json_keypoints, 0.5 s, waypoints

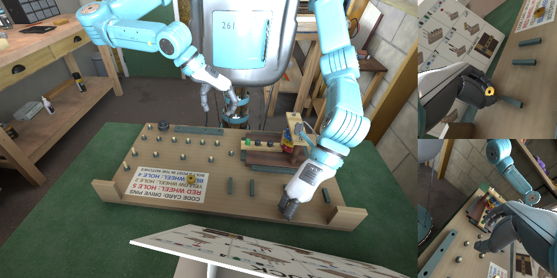R 397 -52 955, 0 0 -100, 9 100 0, 52, tips 15 13 124, 24 80 125, 7 80 125. L 628 154 835, 0 0 -100, -81 58 0, 18, tips 16 -31 124, 24 -63 125, 6 -64 125. Base. Camera 925 5 1306, -74 -12 -66, -14 99 -3
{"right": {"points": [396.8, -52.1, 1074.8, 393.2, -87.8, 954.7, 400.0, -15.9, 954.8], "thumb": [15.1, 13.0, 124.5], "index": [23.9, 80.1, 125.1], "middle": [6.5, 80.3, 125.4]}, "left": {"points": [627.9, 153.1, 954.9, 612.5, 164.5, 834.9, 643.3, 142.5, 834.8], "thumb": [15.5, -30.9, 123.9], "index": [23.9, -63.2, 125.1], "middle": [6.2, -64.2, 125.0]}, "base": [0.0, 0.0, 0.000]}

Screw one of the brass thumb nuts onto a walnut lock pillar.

{"right": {"points": [396.7, -52.2, 1074.8, 393.2, -87.9, 954.7, 400.0, -15.9, 954.9], "thumb": [15.3, 12.1, 124.4], "index": [23.9, 80.3, 125.1]}, "left": {"points": [627.6, 152.7, 990.8, 618.4, 159.7, 870.8, 637.0, 146.5, 870.8], "thumb": [17.4, -52.9, 116.0], "index": [21.9, -51.6, 121.1], "middle": [5.2, -51.8, 119.7]}, "base": [-0.1, -0.2, 0.000]}
